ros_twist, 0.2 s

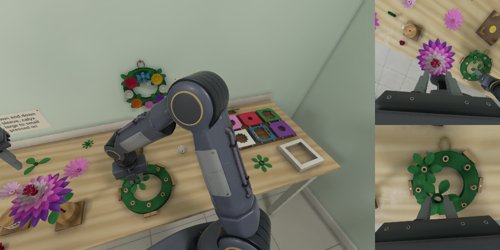R 410 -3 101, 0 0 -100, -16 -99 0, 26. L 447 268 343, 0 0 -100, 20 -98 0, 36. Base. Camera 44 -37 722, 62 -33 -71, -47 -88 0

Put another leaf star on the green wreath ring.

right_twist: {linear: {x: -0.146, y: 0.134, z: -0.050}, angular: {x: 0.01, y: 0.02, z: -0.17}}
right_gripper: {position: 0.023}
left_twist: {linear: {x: 0.000, y: 0.000, z: 0.000}, angular: {x: 0.00, y: 0.00, z: 0.00}}
left_gripper: {position: 0.036}
cmd_vel: {linear: {x: 0.000, y: 0.000}, angular: {z: 0.00}}
